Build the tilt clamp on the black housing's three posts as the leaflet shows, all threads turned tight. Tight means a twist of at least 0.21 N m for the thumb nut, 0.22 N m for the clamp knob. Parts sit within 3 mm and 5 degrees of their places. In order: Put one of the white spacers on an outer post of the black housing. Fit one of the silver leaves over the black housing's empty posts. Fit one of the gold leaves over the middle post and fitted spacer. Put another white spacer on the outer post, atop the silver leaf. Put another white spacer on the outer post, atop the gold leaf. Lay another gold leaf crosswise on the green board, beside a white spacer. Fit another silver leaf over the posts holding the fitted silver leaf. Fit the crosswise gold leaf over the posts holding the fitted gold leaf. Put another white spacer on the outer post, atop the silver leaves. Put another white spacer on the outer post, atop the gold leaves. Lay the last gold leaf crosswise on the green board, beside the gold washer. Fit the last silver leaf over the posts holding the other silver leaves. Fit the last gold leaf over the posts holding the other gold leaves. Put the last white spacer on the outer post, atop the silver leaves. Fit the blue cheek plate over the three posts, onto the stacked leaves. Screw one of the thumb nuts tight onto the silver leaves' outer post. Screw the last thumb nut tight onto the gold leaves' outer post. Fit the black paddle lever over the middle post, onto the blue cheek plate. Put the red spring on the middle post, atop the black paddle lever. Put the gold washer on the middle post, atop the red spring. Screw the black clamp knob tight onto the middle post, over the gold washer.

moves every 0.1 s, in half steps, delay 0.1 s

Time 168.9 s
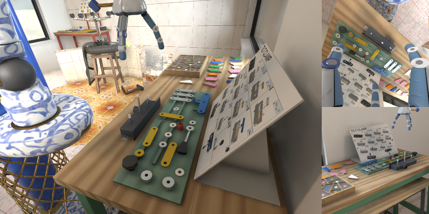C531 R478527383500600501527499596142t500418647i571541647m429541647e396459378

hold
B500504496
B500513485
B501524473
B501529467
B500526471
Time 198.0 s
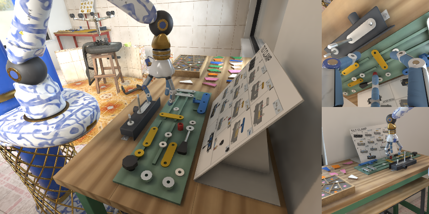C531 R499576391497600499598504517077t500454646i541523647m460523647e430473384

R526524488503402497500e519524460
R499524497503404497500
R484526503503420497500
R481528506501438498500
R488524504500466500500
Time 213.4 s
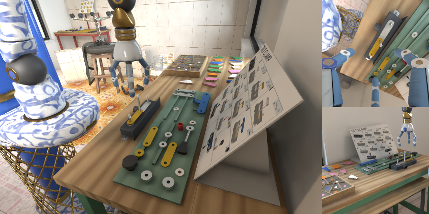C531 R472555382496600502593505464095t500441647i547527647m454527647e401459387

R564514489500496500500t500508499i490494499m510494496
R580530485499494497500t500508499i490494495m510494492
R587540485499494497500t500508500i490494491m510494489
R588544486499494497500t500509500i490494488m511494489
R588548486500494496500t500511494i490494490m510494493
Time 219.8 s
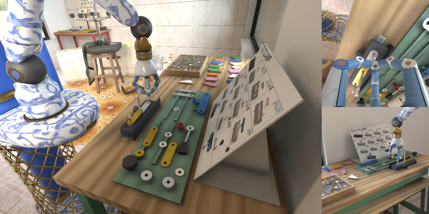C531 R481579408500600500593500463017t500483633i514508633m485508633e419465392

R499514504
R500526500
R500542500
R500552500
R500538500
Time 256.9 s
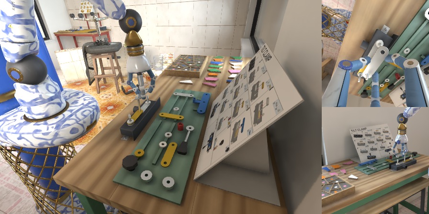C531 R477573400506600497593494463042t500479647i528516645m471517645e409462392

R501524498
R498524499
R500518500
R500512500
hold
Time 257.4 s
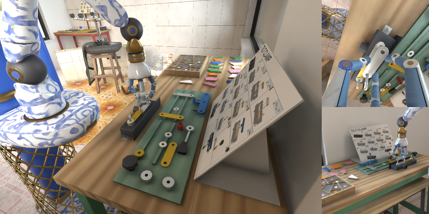C531 R477579400505600497593494463042t500479647i528516645m471517645e413463391

hold
R500500500
hold
Rt500511495m499494500
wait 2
R500508500
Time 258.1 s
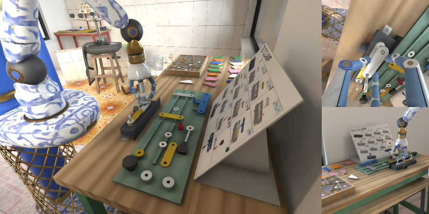C531 R477580400506600497593494463042t500480646i528516645m470517645e414463391

R498516499
R498518499
R500512500
R500506500
hold
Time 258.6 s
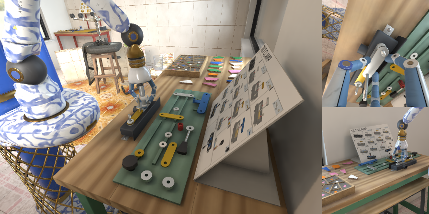C531 R477583400505600497592494462042t500480646i528516645m470517646e416464391

hold
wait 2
R500510500
R501520498
R503518499504500512500
R503508499508500520500
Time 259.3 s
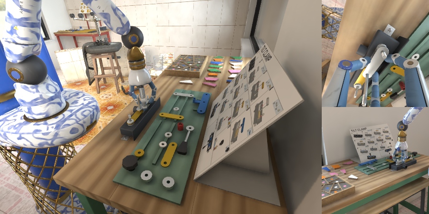C531 R477586400505600497593494463042t500479646i528516645m470517646e418465391

R503504499507500515500
hold
R500498500
hold
Rt500508497i499496500m500496500
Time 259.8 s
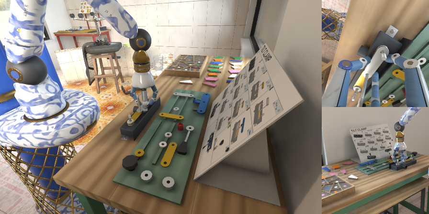C531 R477587400495600501593505463042t500479646i528516645m470517646e423468389

Rt500503499i500498500m500498500
R500500500t500499500i501500500m499500500
Rt500499500i501500500m499501500
Rt500498500i502501500m498501500
Rt500498500i503501500m497501500
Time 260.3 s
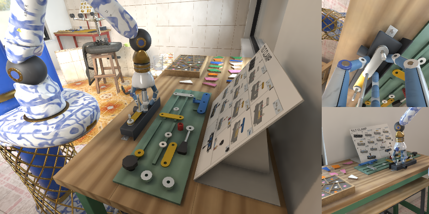C531 R478587400495600501593505463045t500477647i528518645m470518646e423468389

Rt500493499i506503500m494503500
Rt500486500i508504501m492504501
Ri506503501m494503501
Ri503501501m498501501
R500498500t500495500i504501501m499501500
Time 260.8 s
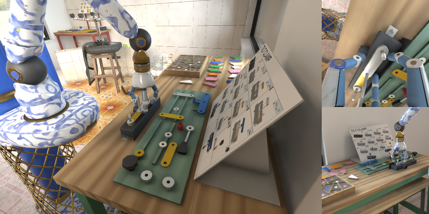C531 R477587400495600501593505463064t500464647i535521646m462521647e423468389

R500486500t500491500i510505501m493504500
R503468499500498500500t500491500i511506500
R515450493500490500500i505503500m496503500
R533442485500478500500i500500499m501500500
R564464472500458500500i496498500m503499500
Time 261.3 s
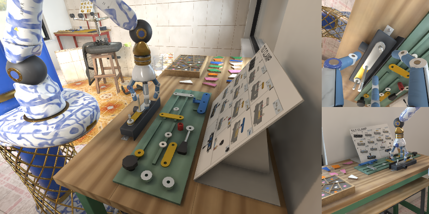C531 R480579399496600501595504468082t500454647i544525647m457525647e420466389

R588492462500440500500
R601514458501426498500
R594522460500416496500
R574524467500412496500
R551526476501410496500e536538460
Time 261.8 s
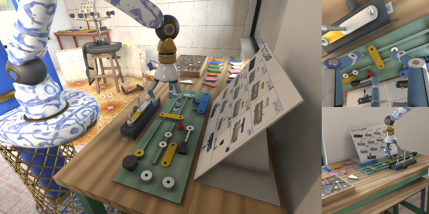C531 R503579389497600499595503531077t500454647i541524647m459524647e432475382

R519526490503412497500
R494524498503414497500
R485520505501428498500
R483516505501444498500
R489510502501466498500
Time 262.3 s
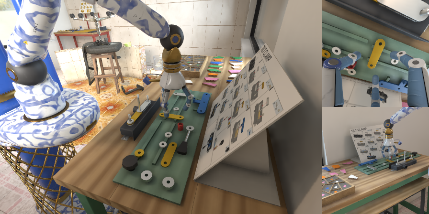C531 R505585388500600499548501588077t500454647i540524647m459524647e437481374

R493504502500484500500
hold
hold
hold
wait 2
R501514498
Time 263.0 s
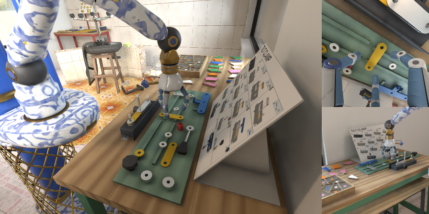C531 R504586388500600499537500593077t500454647i540524647m459524647e436481373

R501530498
R501532498
R498526499
R497516501
hold
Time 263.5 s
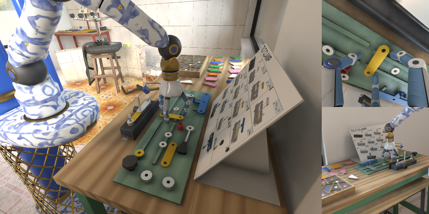C531 R504593388500600500537501593077t500454647i540524647m459524647e439483372

hold
Rt500503500i498499500m502498500
Rt500505500i496497500m504497500
Rt500505500m504497500
Rt500505500i496497500m504497500
Rt500506500i495498500m505498500
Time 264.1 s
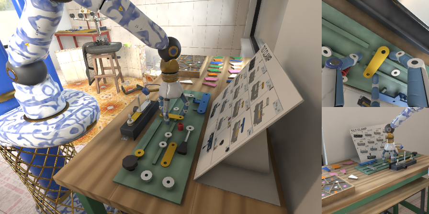C531 R504593388500600500537501593069t500458647i538521647m463521647e439483372

Rt500506500i495498500m505498500
Rt500506500i495498500m505498500
Rt500506500i495497500m501499500
Rt500506500i499500500
Rt500506500
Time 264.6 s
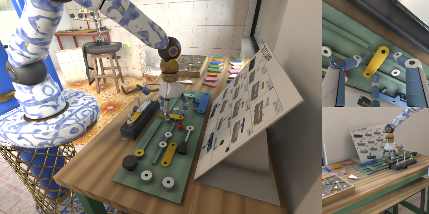C531 R504593388500600500537500593058t500466647i534519647m466519647e439483372

R501500498t500506500
Rt500506500
Rt500506500
Rt500506500i499500500
Rt500506500
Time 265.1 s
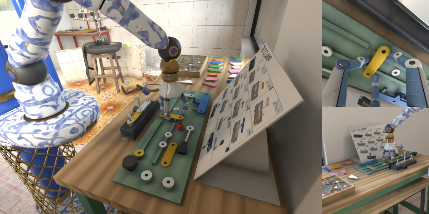C531 R504593388500600500537500593052t500476647i534520647m466519647e439483372

Rt500506500
Rt500506500
Rt500503499i495497499m505497499
Rt500505497i490494498m509494498
Rt500506496i488492497m512493497
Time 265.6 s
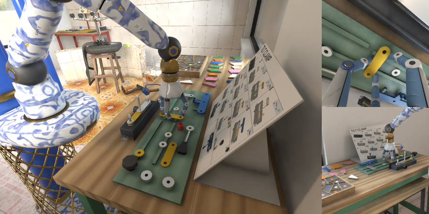C531 R504593388500600499537501593048t500481647i534520647m467519647e439483372

Rt500505497i490494497m509494497
Rt500506497
Ri489494497m510494497
Rt500508497i488493497m511494497
Rm512493497
R500496500
R500484500
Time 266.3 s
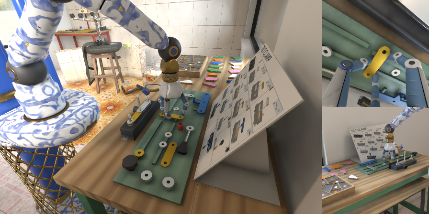C531 R504593388500600500537500593047t500482646i533519647m468519646e439483372

R499468497500506500500i487493497
R493452489500530500500t500508496i490493497m507494498
R487440483502556501500t500506497i499495499m500496499
R476436478500576500500i501495499m499495499
R466436477500588500500t500508496i501494499m500493499
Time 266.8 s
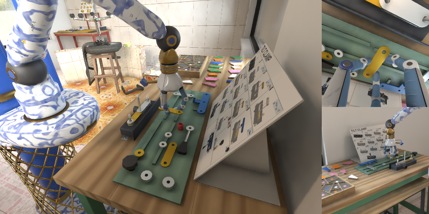C531 R503584386500600500556500583039t500481646i526518646m474518646e434478373

R454444481500592500500t500510496i499493499m502492499
R444452484500592500500i498492499
R429462491500594500500t500509497
R418472497500590500500t500509497i493494498m507495498
R421482501499578502500
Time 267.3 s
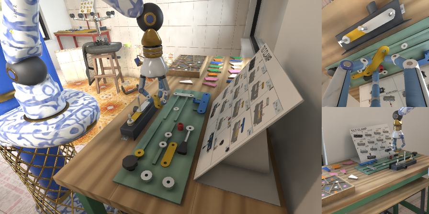C531 R489570381501600500599499511038t500482646i527517646m473516646e418466381

R435488502501560503500
R459494502501538503500
R479498499499518502500
R494500500500506500500t500507497i498495498m502495498
Rt500506498i500496499m500496499
